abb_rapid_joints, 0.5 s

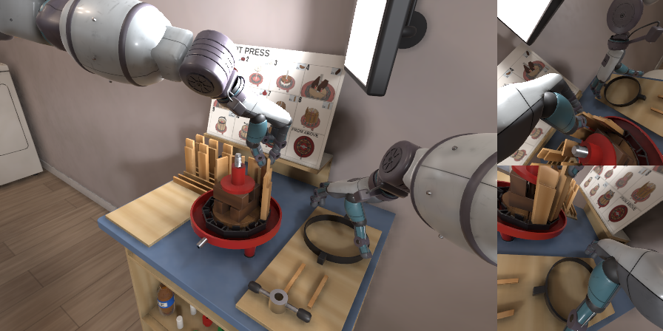R joints 86 31 -94 66 102 -39 -35, 833 -96 47, 0 0 -100, 51 86 0, 119, tips 22 -38 136, 30 153 137, 6 153 138. L joints 97 41 -96 106 41 -57 57, 756 75 206, 14 7 -99, -92 37 -11, 0, tips 22 -46 153, 25 -68 155, 9 -56 78. Torso joints 535. Base. Camera 273 -244 489, 70 54 -47, 63 -78 5
T_ROB_R: MoveAbsJ [86.5,31.3,-94.2,66.3,102.3,-38.6,-34.8], vmax, fine, tool0;
T_ROB_R: g_MoveTo 119.0;
T_ROB_R: Set_thumb [21.6,-38.0,136.2];
T_ROB_R: Set_index [30.4,153.0,137.0];
T_ROB_R: Set_middle [5.6,153.3,138.1];
T_ROB_L: MoveAbsJ [96.9,41.4,-96.5,105.6,41.3,-57.1,56.7], vmax, fine, tool0;
T_ROB_L: g_MoveTo 0.0;
T_ROB_L: Set_thumb [21.6,-45.6,152.5];
T_ROB_L: Set_index [25.3,-67.8,154.9];
T_ROB_L: Set_middle [8.7,-56.0,78.2];
Set_torso [534.7];
Set_base [0.0,0.0,0.0];

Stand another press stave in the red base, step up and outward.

T_ROB_R: MoveAbsJ [86.4,31.2,-94.2,66.2,102.4,-38.6,-34.9], vmax, fine, tool0;
T_ROB_R: Set_thumb [21.6,-37.9,136.2];
T_ROB_R: Set_index [30.3,153.1,136.9];
T_ROB_R: Set_middle [5.7,153.4,137.8];
T_ROB_L: MoveAbsJ [96.5,41.4,-96.8,105.4,40.8,-56.8,57.0], vmax, fine, tool0;
T_ROB_L: g_MoveTo 0.4;
T_ROB_L: Set_thumb [25.6,-61.6,147.5];
T_ROB_L: Set_index [27.6,-51.6,148.9];
T_ROB_L: Set_middle [8.7,-56.1,78.1];
Set_base [-0.1,0.1,0.0];
